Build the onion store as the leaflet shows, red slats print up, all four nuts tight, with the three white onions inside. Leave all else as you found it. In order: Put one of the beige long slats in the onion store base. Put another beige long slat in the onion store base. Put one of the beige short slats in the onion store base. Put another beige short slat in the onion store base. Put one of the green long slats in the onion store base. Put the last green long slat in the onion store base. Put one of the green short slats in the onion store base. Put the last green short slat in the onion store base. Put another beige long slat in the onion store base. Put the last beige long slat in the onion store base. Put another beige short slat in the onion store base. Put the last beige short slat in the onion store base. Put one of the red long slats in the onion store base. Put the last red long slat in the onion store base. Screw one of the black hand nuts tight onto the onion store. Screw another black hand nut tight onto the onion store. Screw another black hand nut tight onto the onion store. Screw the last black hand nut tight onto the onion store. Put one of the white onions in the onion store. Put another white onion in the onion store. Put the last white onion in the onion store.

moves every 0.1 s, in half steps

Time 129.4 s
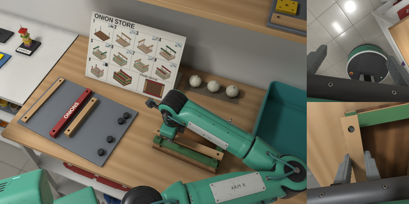C554 R523735381506600503541495591023e594688325 L324714380500600500591500541110e294671292

R500516496497500507500
R500510496496500509500
R501504498497500507500
hold
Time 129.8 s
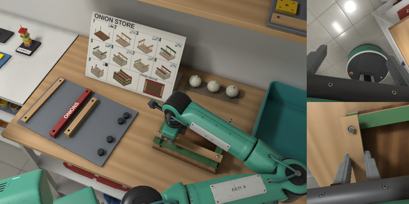C554 R523738381500600500541500591023e595688323 L324714379500600500591500542110e294671292

hold
hold
R499506497
R500518496e495506506
R500526496
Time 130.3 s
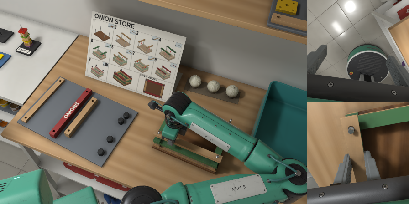C554 R523739381500600500541500591023e595688323 L324714380500600500591500542110e294671292

R499528497
R499522497
R499512497
R499504497
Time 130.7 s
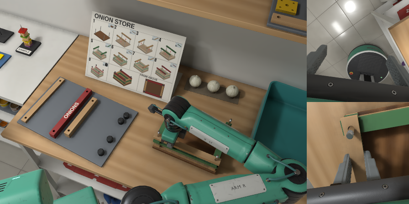C554 R523745381500600500541500591023e595688322 L324714380500600500591500542110e294671292

hold
hold
R499500497498500499513
hold
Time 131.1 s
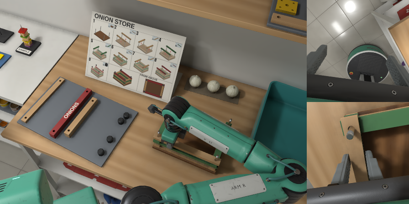C554 R523745381500600500541500591029e595688323 L324714379500600500591500542110e294671292

R499500497500500500500
hold
R501488498
R501470498
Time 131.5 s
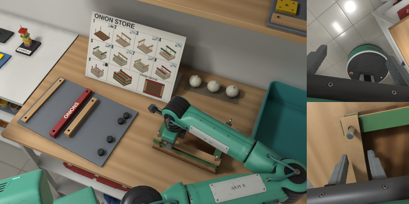C554 R523744381500600500541500591036e595688323 L324714380500600500591500542110e294671292

R499448497
R496424498500498500500
R486422502500494500500
R468438507500490500500
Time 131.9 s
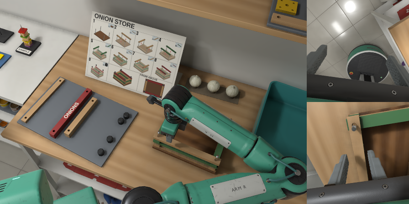C554 R521730381500600500539500592036e594688325 L324714379500600500591500542110e294671292

R442462515500484500500
R417480524500476500500
R399494529500470500500
R390502529500468500500
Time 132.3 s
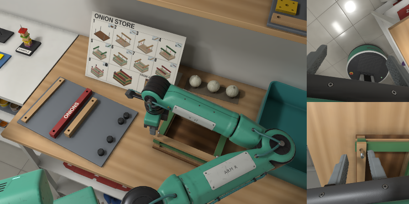C554 R503726387500600500522500598036e587684344 L324714380500600500591500542110e294671292

R388508528500466500500e425474622
R388512528500466500500e419472615
R388512528500466500500
R390514529500466500500
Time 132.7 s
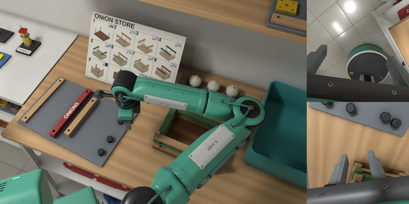C554 R480729393501600500497500600036e571679368 L324714380500600500591500542110e294671292

R389516531501466503500
R390520529501466503500
R390520529502468501500
R392520530502468501500
